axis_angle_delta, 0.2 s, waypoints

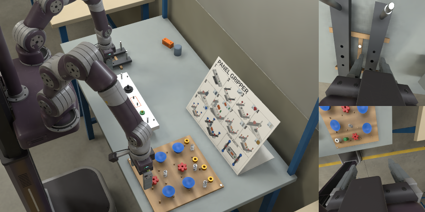R 239 -499 240, 0 0 -100, 0 -100 0, 94. L 403 302 20, 0 0 -100, -1 -100 0, 48. Base. Camera -42 -1218 1448, 29 60 -74, 90 -44 0

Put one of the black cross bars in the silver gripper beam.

right position: 0.0 0.0 0.0
left position: 0.0 0.0 0.0; rotation: 0.04 0.15 0.99 0.5; gripper: 0.8
base: 0.0 0.0 0.0
